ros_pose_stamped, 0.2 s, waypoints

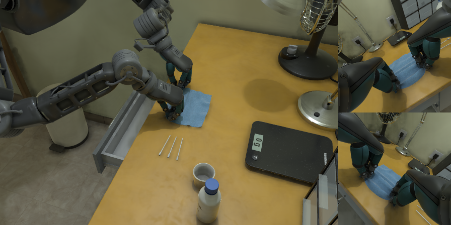R 560 -108 915, -2 11 -99, 91 42 3, 0, tips 15 38 125, 22 50 125, 3 49 125, -12 46 122. L 532 -5 922, 5 -10 -99, -99 -12 -4, 0, tips 15 -39 125, 22 -50 125, 3 -48 125, -13 -47 122. Base. Camera 865 -679 1561, -34 62 -71, 88 48 0
right_pose: {position: {x: 0.5600, y: -0.1083, z: 0.9151}, orientation: {x: -0.537, y: -0.842, z: -0.043, w: 0.038}}
right_gripper: {position: 0.0000}
right_thumb: {thumb_x: 0.0146, thumb_y: 0.0379, thumb_z: 0.1250}
right_index: {index_x: 0.0218, index_y: 0.0501, index_z: 0.1255}
right_middle: {middle_x: 0.0034, middle_y: 0.0485, middle_z: 0.1247}
right_ring: {ring_x: -0.0125, ring_y: 0.0464, ring_z: 0.1220}
left_pose: {position: {x: 0.5324, y: -0.0048, z: 0.9216}, orientation: {x: 0.747, y: -0.663, z: 0.054, w: 0.022}}
left_gripper: {position: 0.0000}
left_thumb: {thumb_x: 0.0149, thumb_y: -0.0390, thumb_z: 0.1253}
left_index: {index_x: 0.0217, index_y: -0.0497, index_z: 0.1255}
left_middle: {middle_x: 0.0033, middle_y: -0.0477, middle_z: 0.1254}
left_ring: {ring_x: -0.0129, ring_y: -0.0471, ring_z: 0.1217}
base: {forward: 0.0000, left: 0.0000, turn_left: 0.000}

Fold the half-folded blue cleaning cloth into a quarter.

right_pose: {position: {x: 0.5600, y: -0.1082, z: 0.9201}, orientation: {x: -0.552, y: -0.832, z: -0.045, w: 0.042}}
right_thumb: {thumb_x: 0.0157, thumb_y: 0.0528, thumb_z: 0.1198}
right_index: {index_x: 0.0206, index_y: 0.0424, index_z: 0.1224}
right_middle: {middle_x: 0.0038, middle_y: 0.0463, middle_z: 0.1241}
right_ring: {ring_x: -0.0125, ring_y: 0.0470, ring_z: 0.1220}
left_pose: {position: {x: 0.5345, y: -0.0043, z: 0.9266}, orientation: {x: 0.746, y: -0.664, z: 0.054, w: 0.023}}
left_thumb: {thumb_x: 0.0161, thumb_y: -0.0546, thumb_z: 0.1200}
left_index: {index_x: 0.0202, index_y: -0.0420, index_z: 0.1226}
left_middle: {middle_x: 0.0039, middle_y: -0.0449, middle_z: 0.1239}
left_ring: {ring_x: -0.0129, ring_y: -0.0470, ring_z: 0.1217}
base: {forward: 0.0004, left: 0.0000, turn_left: 0.000}
